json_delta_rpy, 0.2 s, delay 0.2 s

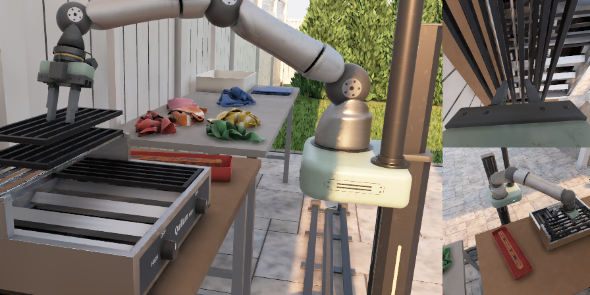R 665 353 233, 1 34 -94, -100 2 0, 36. Camera 111 1259 441, 20 -95 -26, -98 -21 3

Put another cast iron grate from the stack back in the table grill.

{"arm": {"grip": 0.00}}
